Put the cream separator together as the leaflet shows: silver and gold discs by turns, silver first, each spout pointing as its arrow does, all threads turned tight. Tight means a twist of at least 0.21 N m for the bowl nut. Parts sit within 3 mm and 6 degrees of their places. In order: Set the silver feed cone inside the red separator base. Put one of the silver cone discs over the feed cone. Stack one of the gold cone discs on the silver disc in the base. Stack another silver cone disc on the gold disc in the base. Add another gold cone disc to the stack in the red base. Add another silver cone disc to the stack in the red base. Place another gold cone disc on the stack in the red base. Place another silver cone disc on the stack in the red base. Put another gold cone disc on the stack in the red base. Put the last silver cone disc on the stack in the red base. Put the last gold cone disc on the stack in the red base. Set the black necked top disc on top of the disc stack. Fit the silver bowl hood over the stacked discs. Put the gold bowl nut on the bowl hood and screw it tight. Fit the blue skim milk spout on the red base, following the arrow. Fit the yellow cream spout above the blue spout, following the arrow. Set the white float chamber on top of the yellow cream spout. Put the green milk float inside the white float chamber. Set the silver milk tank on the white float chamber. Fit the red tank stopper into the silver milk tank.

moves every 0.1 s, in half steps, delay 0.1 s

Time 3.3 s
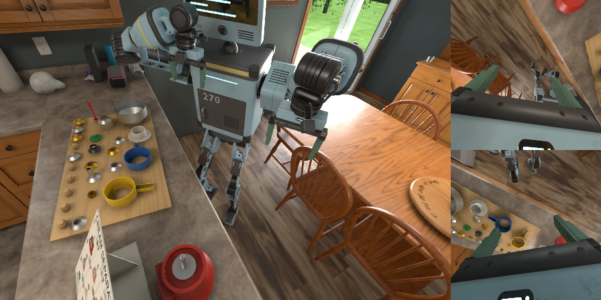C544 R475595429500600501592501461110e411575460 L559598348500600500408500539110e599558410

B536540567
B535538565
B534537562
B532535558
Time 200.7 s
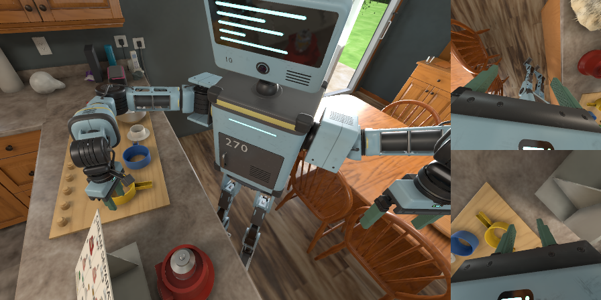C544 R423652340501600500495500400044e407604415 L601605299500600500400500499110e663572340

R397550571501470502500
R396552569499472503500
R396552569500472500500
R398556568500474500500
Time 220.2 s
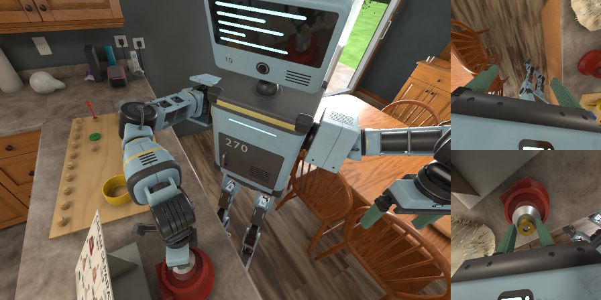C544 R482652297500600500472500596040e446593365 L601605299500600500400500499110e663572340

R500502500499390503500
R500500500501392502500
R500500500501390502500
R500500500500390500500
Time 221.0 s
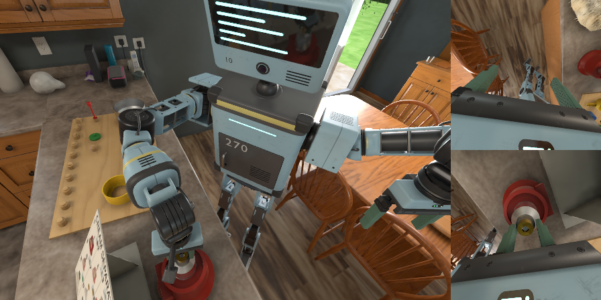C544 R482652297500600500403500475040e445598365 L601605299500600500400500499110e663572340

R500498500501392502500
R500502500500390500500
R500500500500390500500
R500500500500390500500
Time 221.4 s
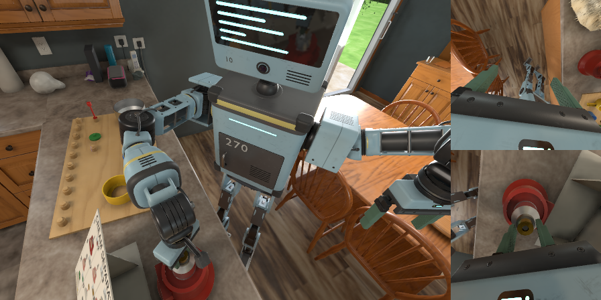C544 R482652297500600500462500408040e445599364 L601605299500600500400500499110e663572340

R502500499500390500500
R500500500499390503500
R500500500499390503500
R500500500500390500500
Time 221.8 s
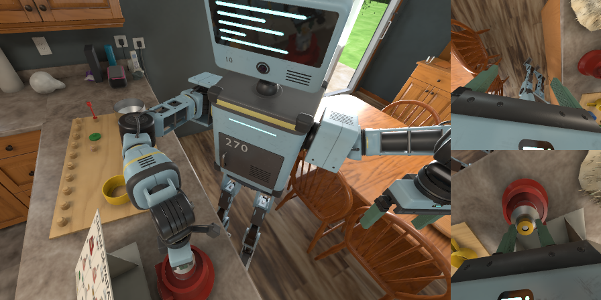C544 R482652297500600500532500405040e445600364 L601605299500600500400500499110e663572340

R500500500500390500500
R500500500500392500500
R500500500501390502500
R500500500499390503487
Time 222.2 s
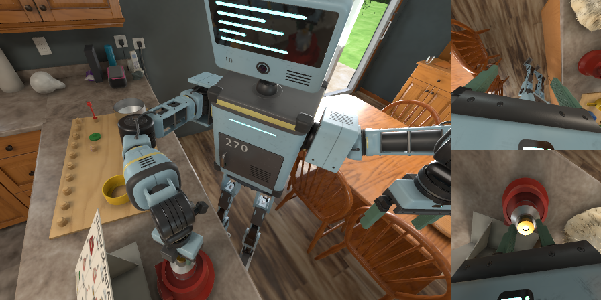C544 R482652297500600500591500459040e445602364 L601605299500600500400500499110e663572340

R500500500498420501500
R500500500500464500500
hold
hold
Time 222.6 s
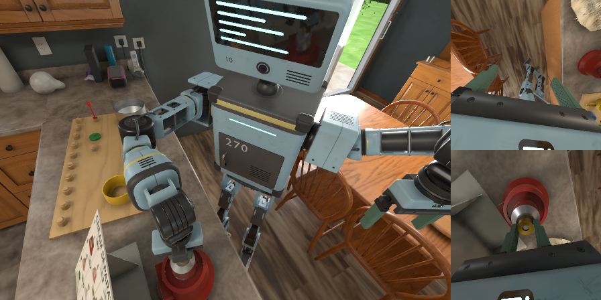C544 R482652297500600500597500525031e445603364 L601605299500600500400500499110e663572340

R498500501500528500500
R498500501500572500500
R498502501502602499500e500490500
R500502500501610497500
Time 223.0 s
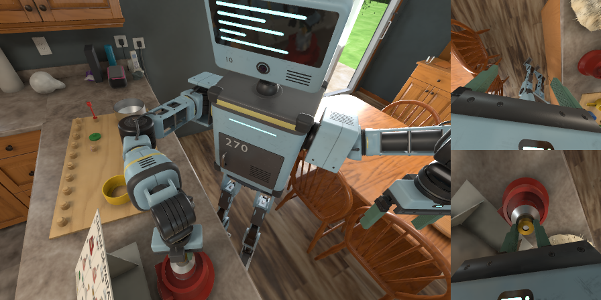C544 R482652297500600500600500501031e445602364 L601605299500600500400500499110e663572340

R500500500499610498500
R500500500499608498500
R500500500499610498500
R500500500499610498500
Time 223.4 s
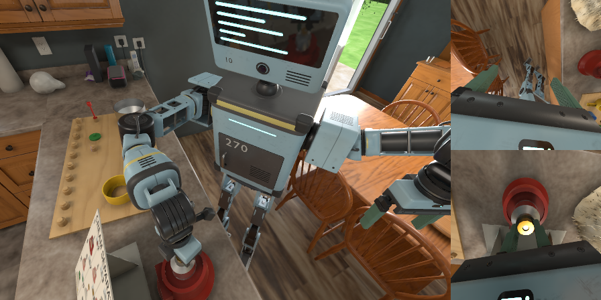C544 R482652297500600500569500427031e445601364 L601605299500600500400500499110e663572340

R500500500499590498500
R500500500499560498500
R502500499499542498500
R501500497499538498500
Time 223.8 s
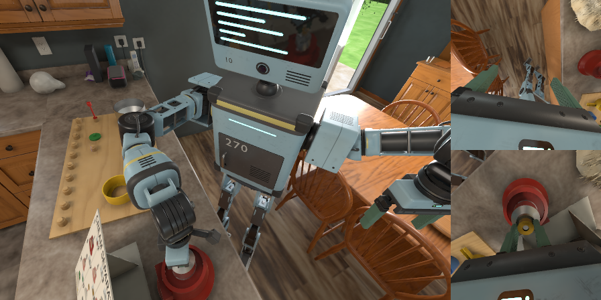C544 R482652298500600500514500401031e445600364 L601605299500600500400500499110e663572340

R501500497500536500500
R501500497500536500500
R501500497499554498500
R501500497499584498500
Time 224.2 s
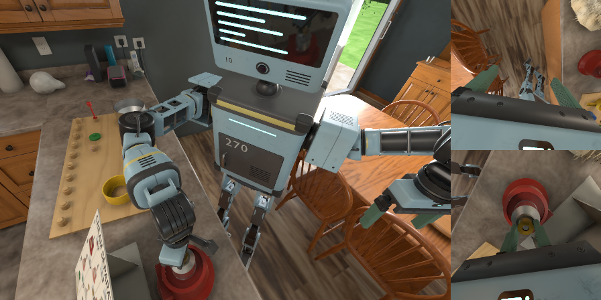C544 R482652298500600500482500402031e445600364 L601605300500600500400500499110e663572340

R501500497500584500500
R501500497500560500500e501488502
R501500497499542498500
R501500497499538498500
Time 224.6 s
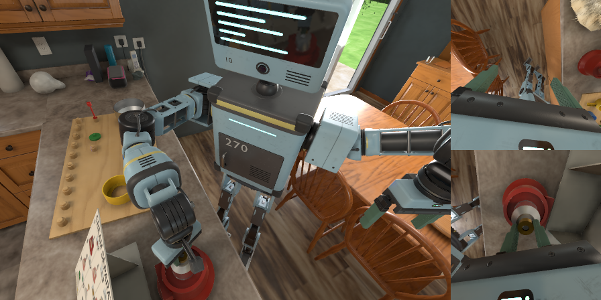C544 R482652298500600501437500422031e445598364 L601605300500600500400500499110e663572340

R501500497500536500500
R501500497500536500500
R500500496500556500500
R500500496499584498500
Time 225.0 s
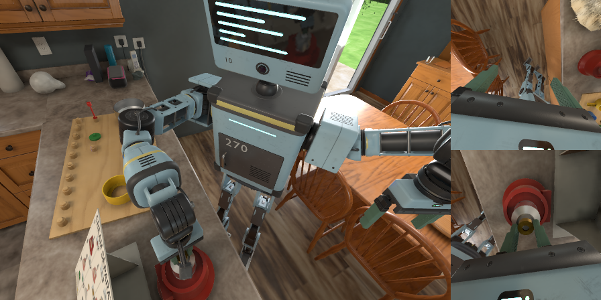C544 R482652298500600501416500446031e445597364 L601605300500600500400500499110e663572340

R498500496499602498500
R498500496499610498500
R498500496500610500500
R498500496500610500500
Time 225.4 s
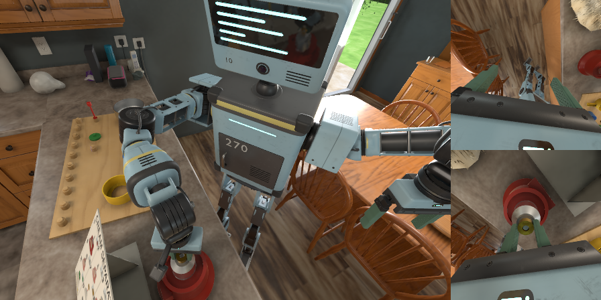C544 R482652298500600500400500503031e445596365 L601605300500600500400500499110e663572340

R498500496500610500500
R498500496500610500500
R498500496497610499500
R496500497498610501500
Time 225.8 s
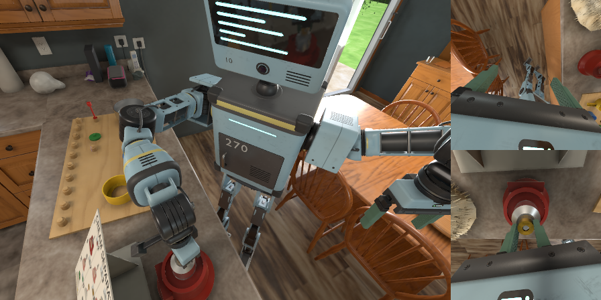C544 R482653298500600501443499582031e446594365 L601605300500600500400500499110e663572340

R496500497500610500500e506482504
R496500497499610498500
R496500497500610500500
R496500497500610500500
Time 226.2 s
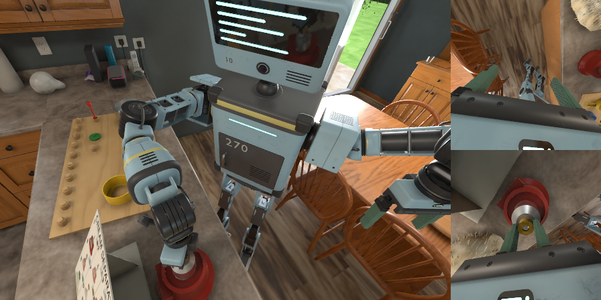C544 R482653298500600500521500598031e447591365 L601605300500600500400500499110e663572340

R496500497500582500500
R497500499500538500500
hold
hold
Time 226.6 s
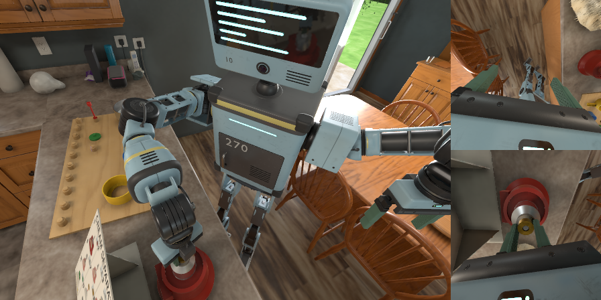C544 R482653298500600500570500571031e447590365 L601605299500600500400500499110e663572340

R497500499500500500510
R497500499500500500509
hold
hold
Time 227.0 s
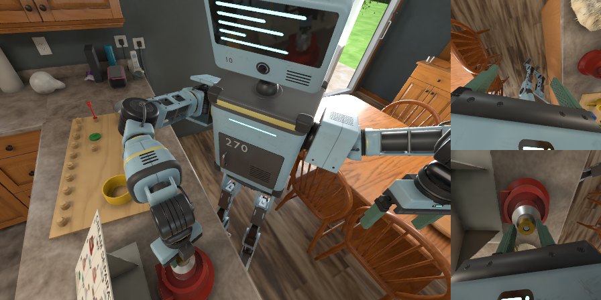C544 R482653297500600500571500570041e447589365 L601605299500600500400500499110e663572340

R500500500500488500500
R500500500500448500500
R500500500498410501500
R500500500498394501500
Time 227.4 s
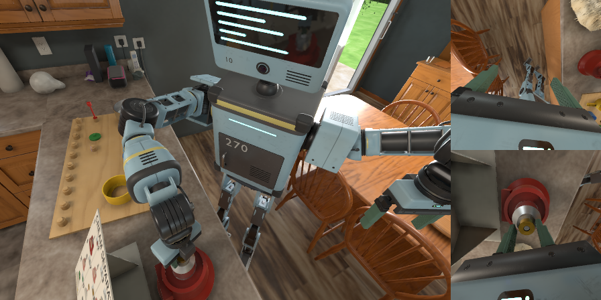C544 R482653297500600500558500581040e447590365 L601605299500600500400500499110e663572340

R500500500501392502500
R502500499501390502500
R502500499499390503500
R500500500498390501500
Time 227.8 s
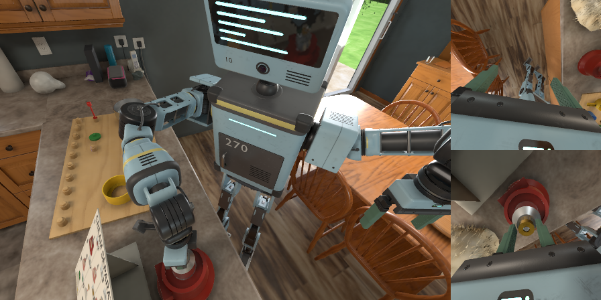C544 R482653297500600500482500598040e446593365 L601605299500600500400500499110e663572340

R500502500500390500500
R500500500501390502500
R500500500501390502500
R501500502500390500500
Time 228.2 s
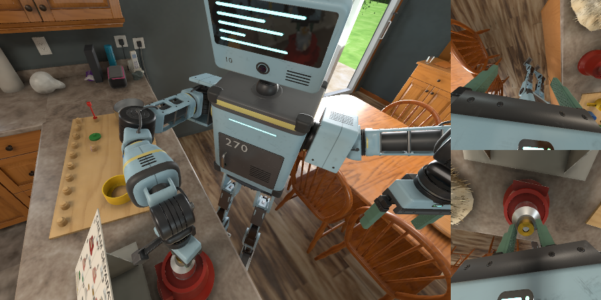C544 R482653297500600500422500562040e446596365 L601605299500600500400500499110e663572340

R501502502500392500500
R500500500498390501500e500502500
R499500498498390501500
R500498500500390500500
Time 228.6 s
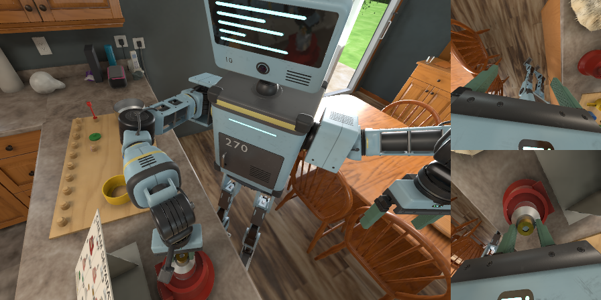C544 R482653297500600500403500474040e445598365 L601605299500600500400500499110e663572340

R500502500501392502500
R500500500499390503500
R500500500500390500500
R500500500500392500500
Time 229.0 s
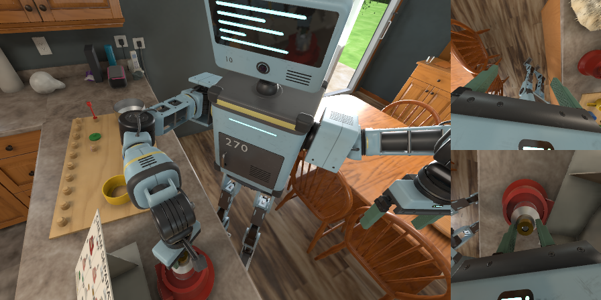C544 R482653297500600500453500412040e445599364 L601605299500600500400500499110e663572340

R500500500500392500500
R500500500499390503500
R500500500499390503500
R500500500500390500500
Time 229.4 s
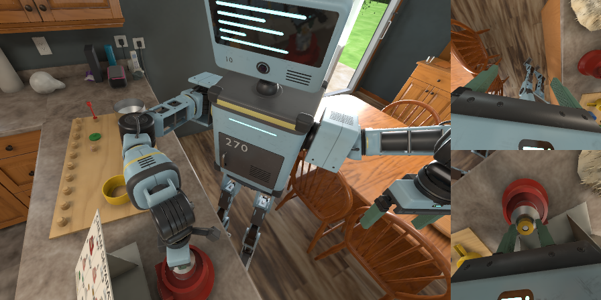C544 R482653297500600500532500405040e445601364 L601605299500600500400500499110e663572340

R500500500500390500500
R500500500501390502500
R500500500501390502500
R500500500500392500500
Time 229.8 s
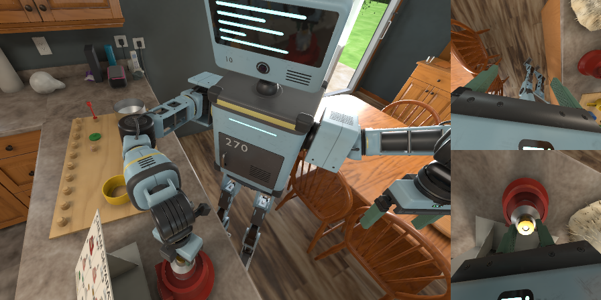C544 R482653297500600500592500460040e445602364 L601605299500600500400500499110e663572340

R500500500500402500488
R500500500498440501500
R500500500498480501500
hold
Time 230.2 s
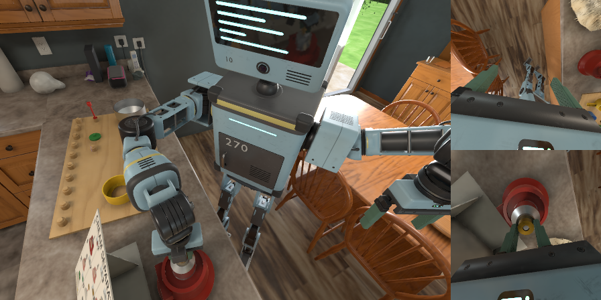C544 R482653297500600500597500525031e445603364 L601605299500600500400500499110e663572340

R498500501500510500500
R498500501500550500496e500490500
R498502501502590499500
R498502501502608499500
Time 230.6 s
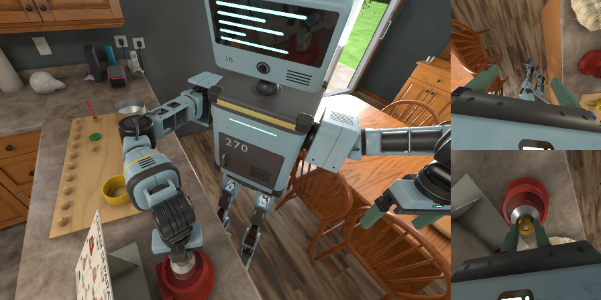C544 R482653297500600499599500511031e445602364 L601605299500600500400500499110e663572340

R500500500502610499500
R500500500500610500500
R500500500500610500500
R500500500499610498500
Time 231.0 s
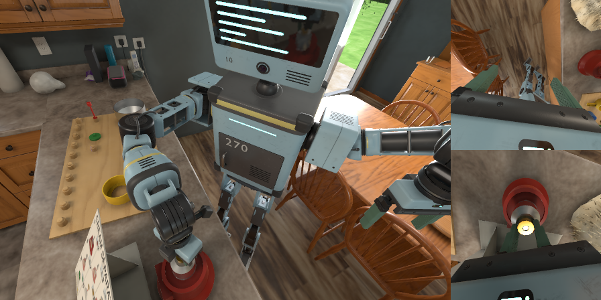C544 R482653297500600500576500435031e445601364 L601605299500600500400500499110e663572340

R500500500499608498500
R500500500499608498500
R499500498499610498500
R499500498499610498500e500488500
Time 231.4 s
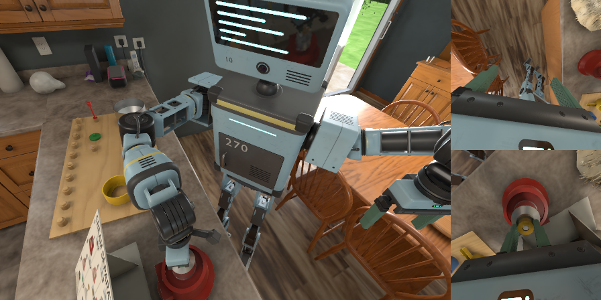C544 R482653298500600500505500400031e445600364 L601605299500600500400500499110e663572340

R499500498499610498500
R499500498500610500500
R499500498500610500500
R499500498500608500500
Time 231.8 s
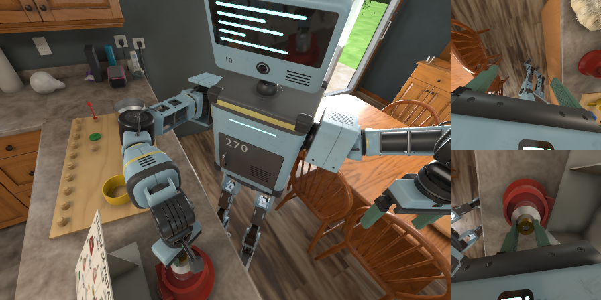C544 R482653298500600500430500429031e445598364 L601605300500600500400500499110e663572340

R499500498499610498500
R498500496499610498500
R498500496500610500500
R498500496500610500500
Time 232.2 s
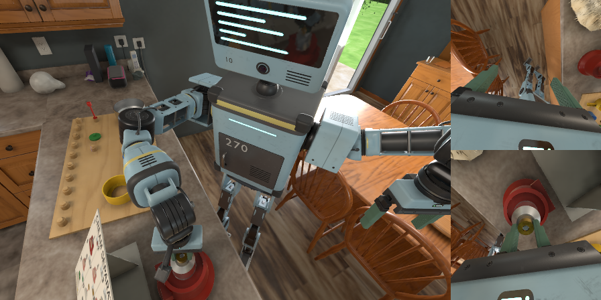C544 R482653298500600500400500502031e445597365 L601605300500600500400500499110e663572340

R498500496500610500500
R498500496499610498500e504484503
R498500496499610498500
R498500496499610498500
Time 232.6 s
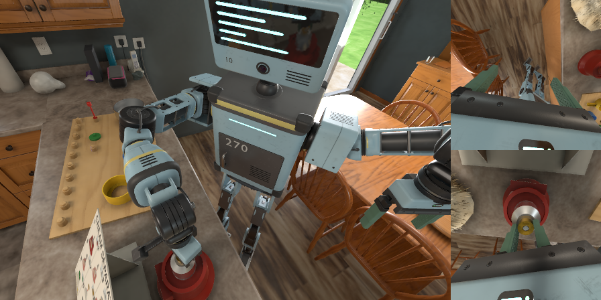C544 R482653298500600500434500575030e446595365 L601605300500600500400500499110e663572340

R498500496499602498500
R496500497500576500500
R496500497500552500500
R496500497500540500500
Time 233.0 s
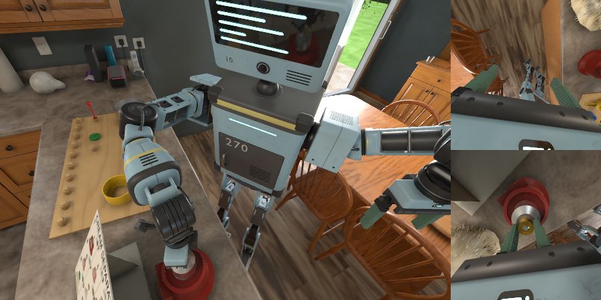C544 R482653298500600501499499600030e447593365 L601605300500600500400500499110e663572340

R496500497498536501500
R496500497498536501500
R496500497500542500500
R496500497500568500500
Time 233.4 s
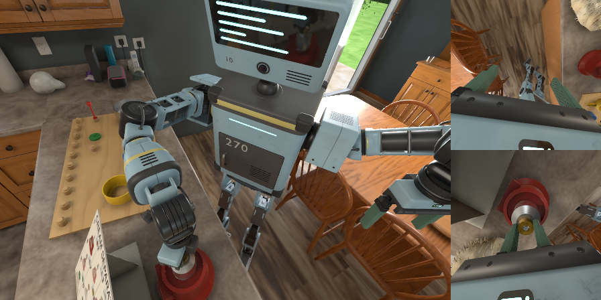C544 R482653298500600500528500596030e447592365 L601605299500600500400500499110e663572340

R496500497500586500500
R496500497500558500500
R497500499500520500500
hold
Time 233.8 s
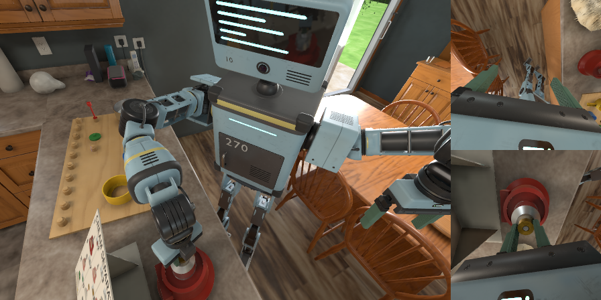C544 R482653298500600500569500572030e447590365 L601605300500600500400500499110e663572340

hold
R497500499500500500510
hold
R499500498
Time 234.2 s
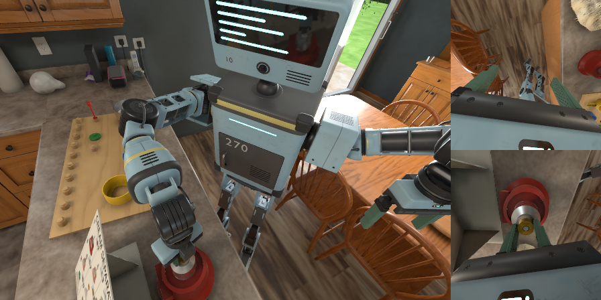C544 R482653298500600500570500571032e447590365 L601605299500600500400500499110e663572340

hold
R503500501500488500500
R501500502500448500500
R500500500498408501500
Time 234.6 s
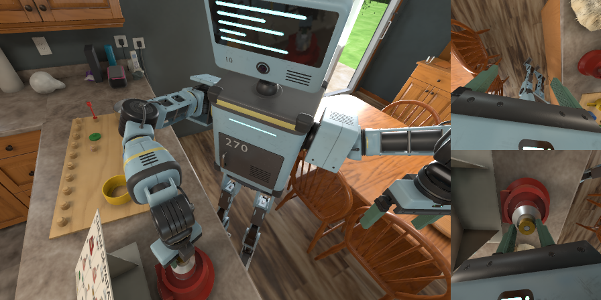C544 R482653297500600500568500573040e447590365 L601605299500600500400500499110e663572340

R499502498498392501500
R500500500501390502500
R500500500501388502500
R502500499500388500500
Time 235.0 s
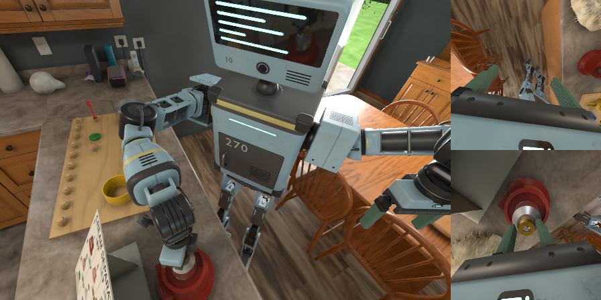C544 R482653297500600500511500599040e446593365 L601605299500600500400500499110e663572340

R500502500498388501500
R498500501498388501500
R498500501501388502500
R500500500501390502500
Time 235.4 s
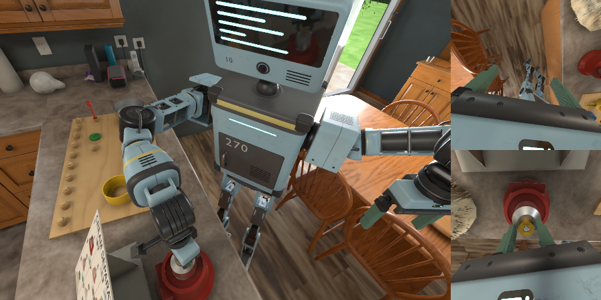C544 R482653297500600500433500574040e445596365 L601605299500600500400500499110e663572340

R502500499498388501500e499502498
R500500500498388501500
R500500500501388502500
R500500500501388502500
